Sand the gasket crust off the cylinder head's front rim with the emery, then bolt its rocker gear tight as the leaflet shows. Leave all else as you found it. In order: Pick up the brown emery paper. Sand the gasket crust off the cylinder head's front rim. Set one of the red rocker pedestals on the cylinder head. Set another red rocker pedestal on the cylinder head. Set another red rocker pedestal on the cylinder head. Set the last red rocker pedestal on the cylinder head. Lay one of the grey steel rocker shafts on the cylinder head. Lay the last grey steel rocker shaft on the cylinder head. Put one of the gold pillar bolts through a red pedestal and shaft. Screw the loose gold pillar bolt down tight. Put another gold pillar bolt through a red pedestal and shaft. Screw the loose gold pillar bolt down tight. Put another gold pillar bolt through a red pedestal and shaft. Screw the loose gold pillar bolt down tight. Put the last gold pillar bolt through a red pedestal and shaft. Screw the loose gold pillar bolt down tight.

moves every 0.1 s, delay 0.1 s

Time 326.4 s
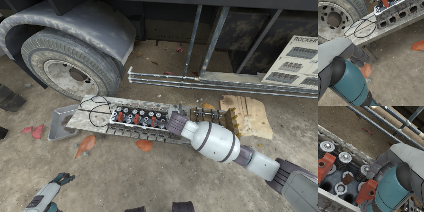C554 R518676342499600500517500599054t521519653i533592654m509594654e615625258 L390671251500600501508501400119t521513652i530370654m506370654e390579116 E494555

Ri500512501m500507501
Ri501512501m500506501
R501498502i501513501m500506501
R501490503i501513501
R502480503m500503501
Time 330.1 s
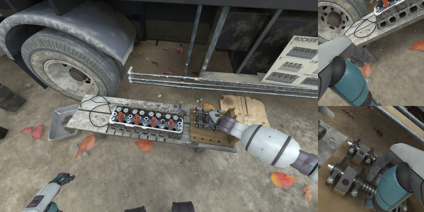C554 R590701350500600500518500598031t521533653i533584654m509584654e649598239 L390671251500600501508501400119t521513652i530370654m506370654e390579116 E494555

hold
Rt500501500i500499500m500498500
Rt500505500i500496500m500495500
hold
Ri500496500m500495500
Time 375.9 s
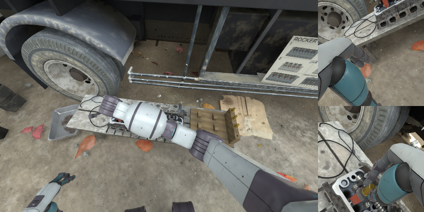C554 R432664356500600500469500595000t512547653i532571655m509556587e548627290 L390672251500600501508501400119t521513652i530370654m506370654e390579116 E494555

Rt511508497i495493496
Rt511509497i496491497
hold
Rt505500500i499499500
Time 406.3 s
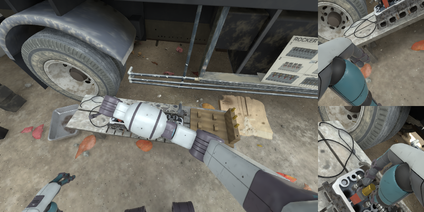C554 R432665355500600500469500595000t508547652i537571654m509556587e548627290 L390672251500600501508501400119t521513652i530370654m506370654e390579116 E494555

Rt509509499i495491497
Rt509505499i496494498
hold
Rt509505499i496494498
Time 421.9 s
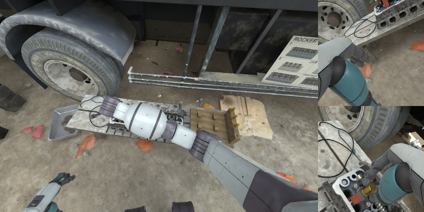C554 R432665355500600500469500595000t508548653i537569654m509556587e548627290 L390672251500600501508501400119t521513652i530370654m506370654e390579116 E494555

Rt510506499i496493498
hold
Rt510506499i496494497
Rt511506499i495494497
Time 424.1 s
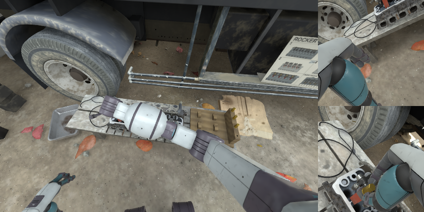C554 R432665355500600500469500595008t522538653i524578655m509554591e548627290 L390672251500600501508501400119t521513652i530370654m506370654e390579116 E494555

Rt500498500
Ri500501500
R500501500
hold
R500501500
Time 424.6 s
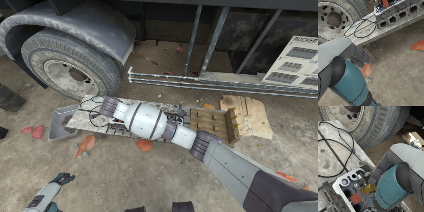C554 R432666355500600500469500595010t521536653i523579655m509554593e548627289 L390672251500600501508501400119t521513652i530370654m506370654e390579116 E494555

hold
R500501500
hold
R500501500
R500501500
hold
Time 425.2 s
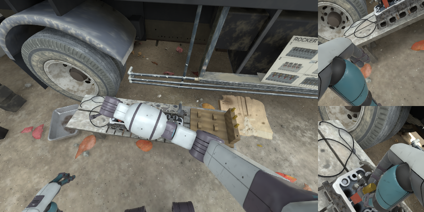C554 R432666355500600500469500595010t521536653i523579655m509554593e548627289 L390672251500600501508501400119t521513652i530370654m506370654e390579116 E494555

R500501500
hold
R500501500
hold
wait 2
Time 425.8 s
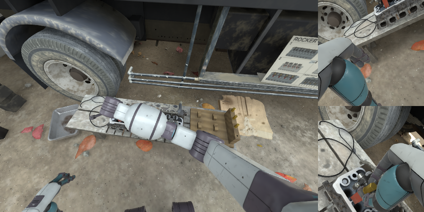C554 R432667355500600500469500595010t521536653i523579655m509554593e548627289 L390672251500600501508501400119t521513652i530370654m506370654e390579116 E494555

R500499500
R500498500
R500498500
R500498500
R500498500
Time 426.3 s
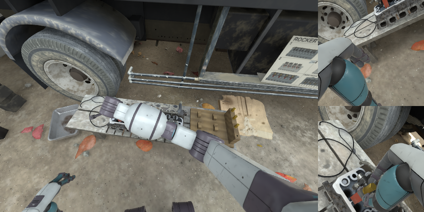C554 R432666355500600500469500595010t521536653i523579655m509554593e548627289 L390672251500600501508501400119t521513652i530370654m506370654e390579116 E494555

R500498500
hold
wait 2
Rt500503500i500497500
Rt500505500i500495500
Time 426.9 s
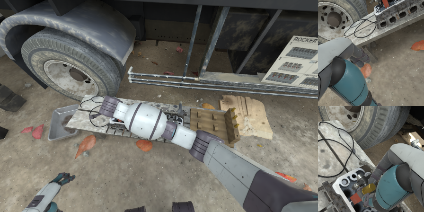C554 R432665355500600500469500595010t521536653i523579655m509554593e548627289 L390672251500600501508501400119t521513652i530370654m506370654e390579116 E494555

hold
Rt500504500i500500499
Rt500504500i500501499
Rt500501500
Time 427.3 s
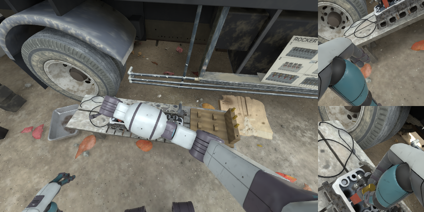C554 R432665355500600500469500595004t522541653i523578655m509554593e548627289 L390672251500600501508501400119t521513652i530370654m506370654e390579116 E494555

Rt500502499i501494499m500500499
Rt500506498i501490498m500500496
Rt501509497i502487497
Rm500500496
Rm500500496
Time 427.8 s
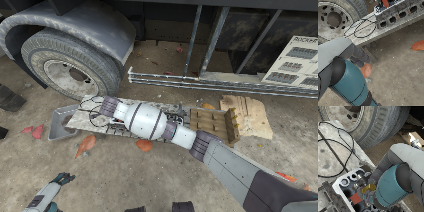C554 R432665356500600500469500595003t522542653i524576655m509554590e548627289 L390672251500600501508501400119t521513652i530370654m506370654e390579116 E494555

Rm500500496
Rm500500496
Rm500500496
hold
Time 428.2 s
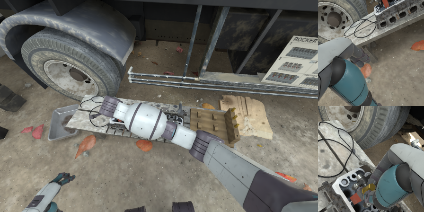C554 R432665356500600500469500595002t522542653i524576655m509554585e548627289 L390672251500600501508501400119t521513652i530370654m506370654e390579116 E494555

R500499500m500500496
hold
hold
R500500500500503500500m500501498
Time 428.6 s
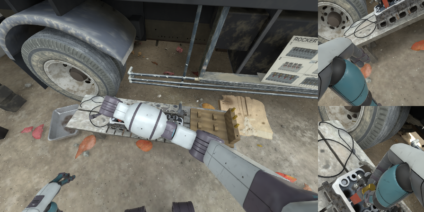C554 R432665356500600500469500595002t522542653i524576655m509554581e548627289 L390672251500600501508501400119t521513652i530370654m506370654e390579116 E494555

R500500500500510500500
R500500500500514500500
R499500499500516500500
R500500500500516500500
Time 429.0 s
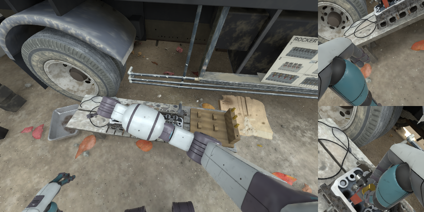C554 R432665356500600500480500598003t521542653i524575654m509555579e544628287 L390672251500600501508501400119t521513652i530370654m506370654e390579116 E494555

R500500500500516500500
R500500500500516499500
R500500499500517499500
R500500499500517499500
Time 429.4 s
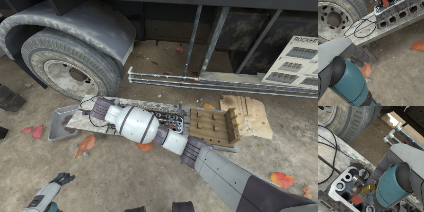C554 R432665356499600500503500600002t520543652i524574654m509555579e537630284 L390672251500600501508501400119t521513652i530370654m506370654e390579116 E494555

R500500500500494500500
hold
hold
hold
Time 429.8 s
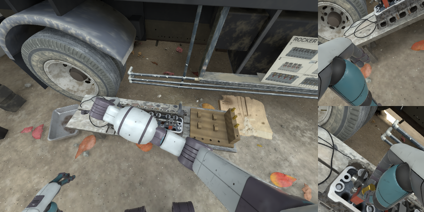C554 R432665356499600500504500600002t522543652i524574654m509555579e536630283 L390672251500600501508501400119t521513652i530370654m506370654e390579116 E494555

hold
Rt501504499i501496499
Rt501500500i500499500
Rt500499500i500501500
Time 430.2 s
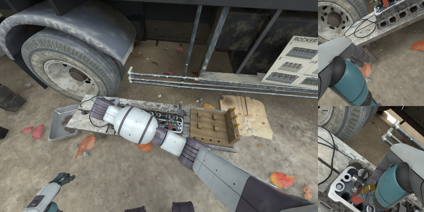C554 R432665356499600499504501600002t522543652i524574654m509555579e536630283 L390672251500600501508501400119t521513652i530370654m506370654e390579116 E494555

Rt500499500
Rt500499500i500501500
Rt500499500i500501500
Rt500497500i499503500
hold
Rt500497500m500500502
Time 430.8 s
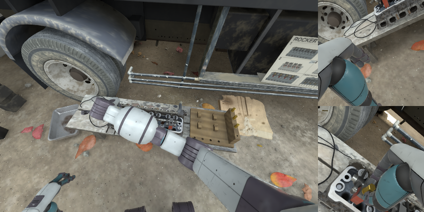C554 R432665356499600499504501600007t522539653i524578655m509555579e536630283 L390672251500600501508501400119t521513652i530370654m506370654e390579116 E494555

Rt500498500i500501500m500497505
Rt500498500i500501500m500499509
Ri500501500m500500506
Ri500501500m500500504
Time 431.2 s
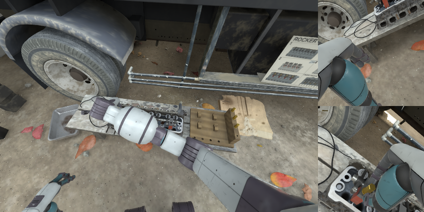C554 R432665356499600499504501600009t522537653i523580655m509553585e536630283 L390672251500600501508501400119t521513652i530370654m506370654e390579116 E494555

Rm500500503
hold
Rt500499500m500500503
Rm499500503
R500500500500499500500
R500500500500498500500m500501502
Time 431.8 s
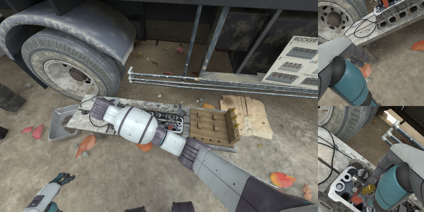C554 R432665356499600499504501600011t522536653i523580655m509553591e536630283 L390672251500600501508501400119t521513652i530370654m506370654e390579116 E494555

hold
Rm500501501
R500500499
hold
hold
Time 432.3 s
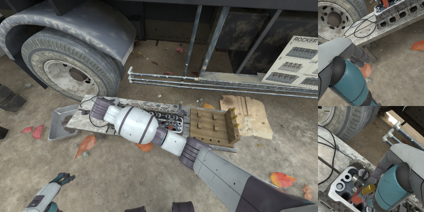C554 R432665356499600500502501600011t522536653i523580655m509554593e537630283 L390672251500600501508501400119t521513652i530370654m506370654e390579116 E494555

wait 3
Rt500502500i500498500
Rt500503500i500496500
hold
Rt500503500i501496500
Ri501496500
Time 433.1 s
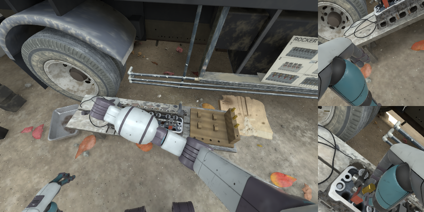C554 R432665356499600499502501600007t522538653i523577655m508554593e537630283 L390672251500600501508501400119t521513652i530370654m506370654e390579116 E494555

Rt500502501i500501500
Rt499502501
R500500500t499503501i499501500
Rt500505500
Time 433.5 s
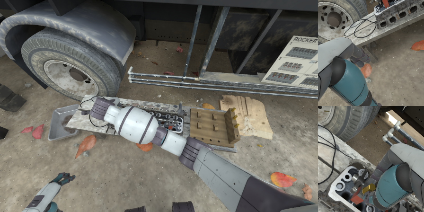C554 R432665356499600499502501600005t521540654i524577655m508555593e537630283 L390672251500600501508501400119t521513652i530370654m506370654e390579116 E494555

Rt500506500
Rt500502499i500499500
Rt501505498i501495499m500500499
Rt501509497i501491498m500499496
Rt501512497i502489497
Rt501511497m500500496
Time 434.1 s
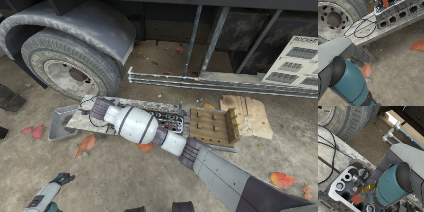C554 R432665356499600499502501600001t521543653i524575655m508554591e537630283 L390672251500600501508501400119t521513652i530370654m506370654e390579116 E494555

Rt501512497m500500496
Rm500500496
Rm500500496
Rm500500496
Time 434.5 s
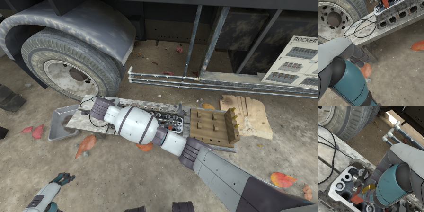C554 R432665356499600499502501600000t521544654i524575655m508554586e537630283 L390672251500600501508501400119t521513652i530370654m506370654e390579116 E494555

hold
Rm500500496
R500500500
hold
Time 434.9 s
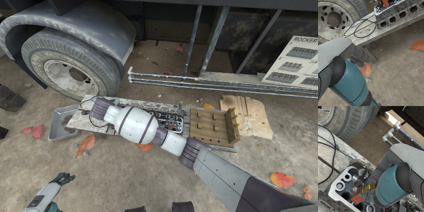C554 R432665356499600499502501600000t521544654i524575655m509554581e537630283 L390672251500600501508501400119t521513652i530370654m506370654e390579116 E494555

Rm500501498
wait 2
R500500500500502500500
R500500500500506500500
R500500500500510500500
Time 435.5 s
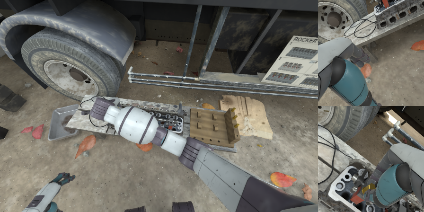C554 R432665355499600499503501600001t521544654i524575655m509555579e536630283 L390672251500600501508501400119t521513652i530370654m506370654e390579116 E494555

R500500500500511500500
R500500500500511500500
R500500500500511499500
R500500500500511499500
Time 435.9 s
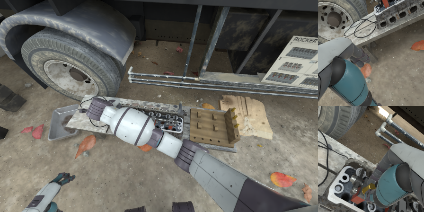C554 R432665355499600499518501598001t520544653i524575655m509555579e531631280 L390672251500600501508501400119t521513652i530370654m506370654e390579116 E494555

R501501500500511499500
R500500500500511500500
R500500500500496500500t505511497m500501500
hold
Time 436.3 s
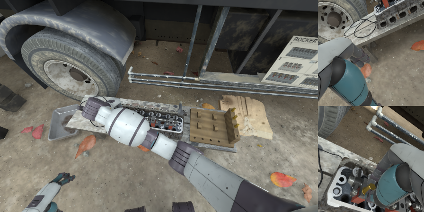C554 R432665356499600499533501594000t519544653i525575655m509555579e525631279 L390672251500600501508501400119t521513652i530370654m506370654e390579116 E494555

hold
hold
hold
Rt502506499i500495499
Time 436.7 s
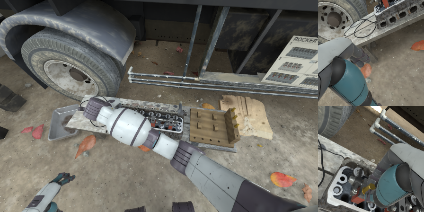C554 R432665356499600499526501597001t520544653i524575655m509556579e528631279 L390672251500600501508501400119t521513652i530370654m506370654e390579116 E494555

Rt500499500i500499500
Ri500501500
hold
Rt501499500i500501500
Ri500501500
Rt501495500i500505500m500500501
Rt501492499i499507499m500501504
Rt501494500i499505500m500498509
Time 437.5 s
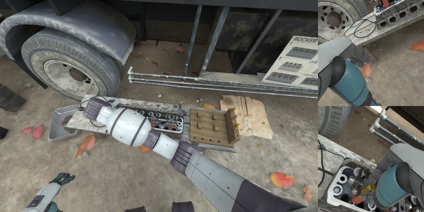C554 R432665356499600499526501597006t520541654i524578655m509556579e528631279 L390672251500600501508501400119t521513652i530370654m506370654e390579116 E494555

Ri499501500m500498509
Ri499498500m500498509
Rm500499505
Rm500500503
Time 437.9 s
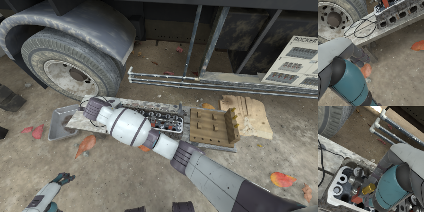C554 R432665355499600499526501597013t521535654i523582655m509554589e528631279 L390672251500600501508501400119t521513652i530370654m506370654e390579116 E494555

Ri500499500m500501502
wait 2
Rt501498499i500502500
hold
Rt500498500
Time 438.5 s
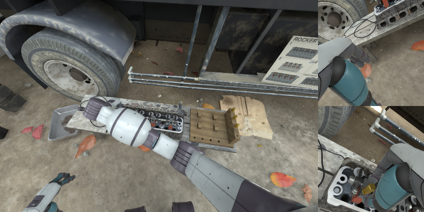C554 R432665355499600499526501597013t521534653i523582655m509555593e528631279 L390672251500600501508501400119t521513652i530370654m506370654e390579116 E494555

hold
R500497500500499500500e503498505
R500491500500498500500e506495510
R500489501500494500500e513492516
R500494501500488500500e520493518
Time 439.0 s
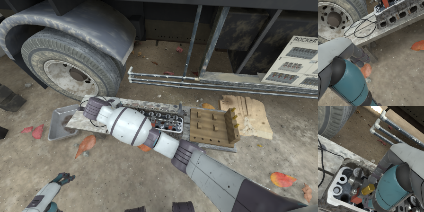C554 R432664355499600499525501597016t521533654i523583655m509555593e529630281 L390672251500600501508501400119t521513652i530370654m506370654e390579116 E494555

R501499501500483500500e524496515
R500500500500481500500
R500499500500481501500
R500499501499481501500
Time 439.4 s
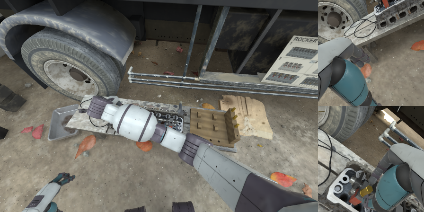C554 R432662355500600500504500600016t521533654i523583655m509555593e537628287 L390671251500600501508501400119t521513652i530370654m506370654e390579116 E494555

R500499501499481501500
R500499501500481500500e521493511
R501500500500481500500
R501500501500481501500
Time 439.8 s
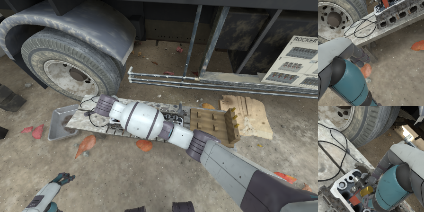C554 R431662356500600500477500597016t521533654i523583655m509555593e546626290 L390671251500600501508501400119t521513652i530370654m506370654e390579116 E494555

R500500501499481501500
R500499501500481501500
R500499501500483501500e516490512
R501500501499485501500
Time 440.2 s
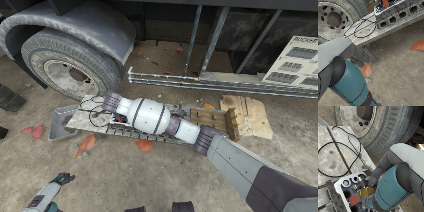C554 R431662356500600500451500587016t521533654i523583655m509555593e553623294 L390672251500600501508501400119t521513652i530370654m506370654e390579116 E494555

R500500501499489501500
hold
R500500500500498500500
hold
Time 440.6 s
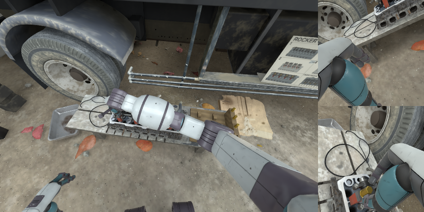C554 R431662356500600500438500579016t521533654i523583655m509555593e557620297 L390672251500600501508501400119t521513652i530370654m506370654e390579116 E494555

hold
R500501501500498501500t500503500i500497500
R500502501500495500500t500507499i500495499m500499499
R500503501500491500500t500503500i500499500m500499500
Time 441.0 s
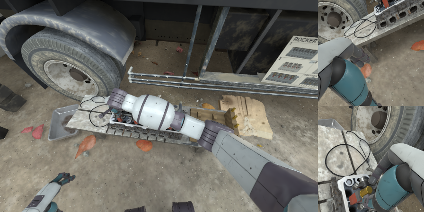C554 R431662356500600500437500577015t521533654i523583655m509555593e557620298 L390672251500600501508501400119t521513652i530370654m506370654e390579116 E494555

R500503500499488500500t500503500i500498500
R501505500499487500500t501508498i501492498m500500498
R500505500500486501500t500499500i500500501m500500501
R500505501500486501500
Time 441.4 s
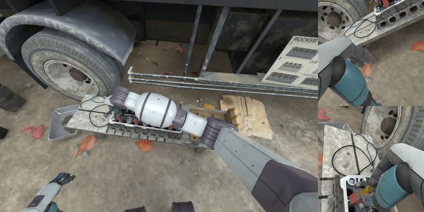C554 R432664356500600500426500567007t522539653i523578654m509554592e560618300 L390672251500600501508501400119t521513652i530370654m506370654e390579116 E494555

R500504501499488501500i499505501
R500503501499491500500
R501502500500494500500
hold
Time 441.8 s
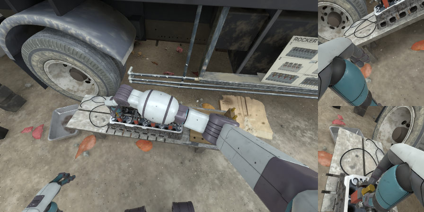C554 R432665356500600500415500553010t521536653i523580655m509554593e561615303 L390672251500600501508501400119t521513652i530370654m506370654e390579116 E494555

hold
hold
Rt500504500i500497500
Rt500506500i500496500
Ri500495500
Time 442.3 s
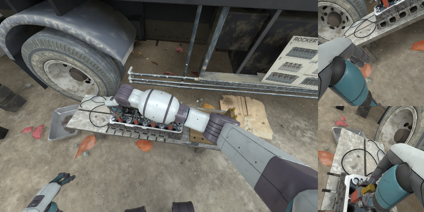C554 R432666356500600500414500551008t521538653i523579655m509554593e562615303 L390672251500600501508501400119t521513652i530370654m506370654e390579116 E494555

Rt500505500i501495500
Rt500499500i501495500
Rt500501500i500499500
Rt501515495i502487495m500500498
Rt503529489i504474489m500499496
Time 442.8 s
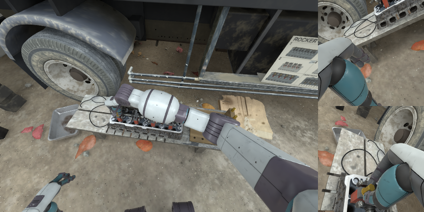C554 R432665356500600500414500551003t521541654i524575655m509554593e562615303 L390672251500600501508501400119t521513652i530370654m506370654e390579116 E494555

Rt505539482i507464482
Rt505537483m500500496
Rm500500496
Rm500500496
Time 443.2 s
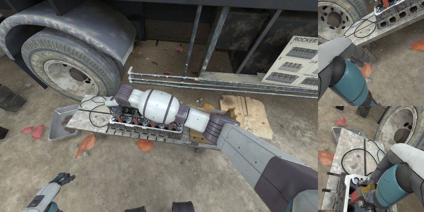C554 R432666356500600500414500551000t522544653i524573654m509554589e562615303 L390672251500600501508501400119t521513652i530370654m506370654e390579116 E494555

Rm500500496
hold
Rm500500496
hold
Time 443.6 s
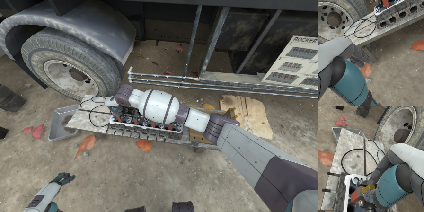C554 R432666356499600500414499551000t522544653i524573654m509554584e562615303 L390672251500600501508501400119t521513652i530370654m506370654e390579116 E494555

Rm500500496
hold
hold
R499500500499513500500m500502498
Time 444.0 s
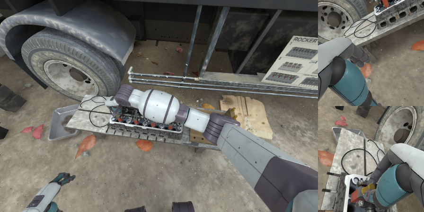C554 R432666356499600500414499551000t522544653i524573654m509554580e562615303 L390672251500600501508501400119t521513652i530370654m506370654e390579116 E494555

R500500500499527500500e489516484
R500500500500531500500
R500500500501529499500
R501500500501526499500
